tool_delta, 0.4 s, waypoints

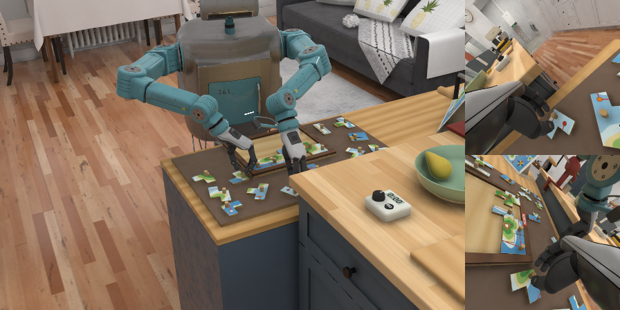R -25 909 1600, 0 100 0, 95 0 -31, 18, tips 15 30 124, 24 63 126, 6 63 125. L 128 898 1507, -1 100 1, -41 -2 91, 18, tips 15 -30 124, 24 -63 125, 6 -63 125. Base. Camera 968, -3 48 88, 100 6 0

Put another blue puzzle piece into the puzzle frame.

R500500499500500500501t500500500i500500500m500500500 L504490511502500497499t500500500i500500500m500500500 B500501500
